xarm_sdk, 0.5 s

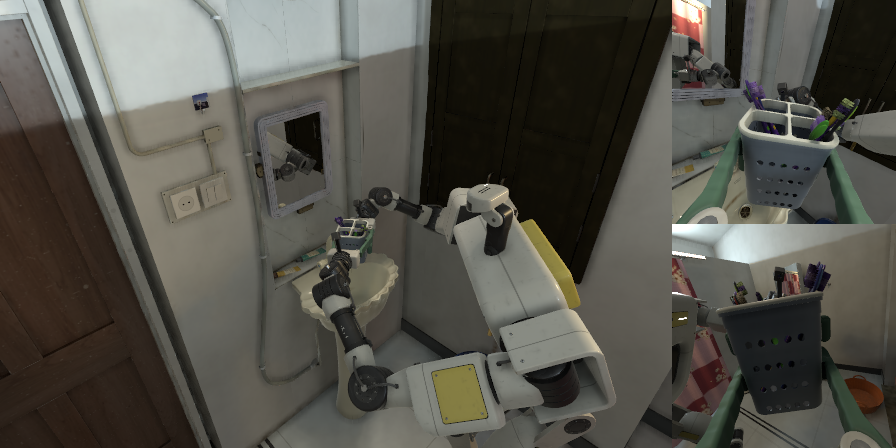R 477 -333 1187, 20 98 -4, 98 -20 -4, 96. L 481 -326 1233, -20 -98 -9, -98 20 4, 105. Camera 442 849 2024, 7 -85 -53, -100 -5 -5
right.set_servo_cartesian([477.3, -332.9, 1187.3, -136.8, -86.5, 35.2])
right.set_gripper_position(659)
left.set_servo_cartesian([480.8, -326.0, 1232.6, 154.7, -84.5, -76.3])
left.set_gripper_position(721)

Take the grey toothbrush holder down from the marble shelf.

right.set_servo_cartesian([477.3, -332.9, 1187.4, -136.7, -86.5, 35.1])
right.set_gripper_position(789)
left.set_servo_cartesian([480.7, -325.9, 1232.6, 154.9, -84.5, -76.5])
left.set_gripper_position(655)
